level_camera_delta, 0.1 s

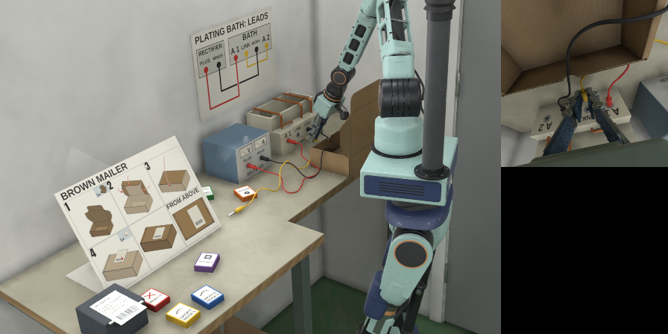R 153 928 2151, -35 89 30, -64 1 -77, 12. Base. Camera 993, -3 43 90, 100 8 0

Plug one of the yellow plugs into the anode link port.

R500500500500500500488 B500500500
